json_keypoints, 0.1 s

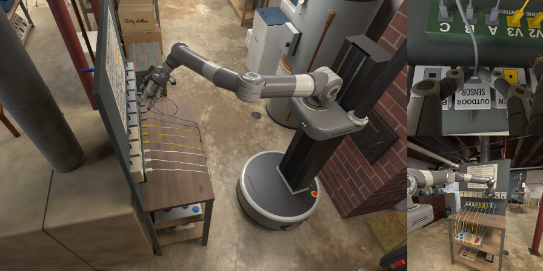R 842 -347 1051, 74 0 -67, 4 100 4, 8, tips 0 -18 175, 30 94 176, 0 14 177, -30 94 176. Base. Camera 893 679 1919, -23 -59 -77, -95 32 3
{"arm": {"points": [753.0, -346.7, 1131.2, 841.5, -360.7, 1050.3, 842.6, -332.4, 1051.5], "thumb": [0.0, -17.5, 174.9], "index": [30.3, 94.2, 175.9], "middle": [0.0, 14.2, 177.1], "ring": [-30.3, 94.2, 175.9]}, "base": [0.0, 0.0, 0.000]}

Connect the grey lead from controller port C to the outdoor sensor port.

{"arm": {"points": [758.2, -346.7, 1131.2, 846.8, -356.3, 1050.3, 847.5, -336.4, 1051.2], "thumb": [0.0, 2.8, 165.8], "index": [30.3, 95.1, 175.9], "middle": [0.0, -16.8, 160.9], "ring": [-30.3, 94.0, 176.0]}}
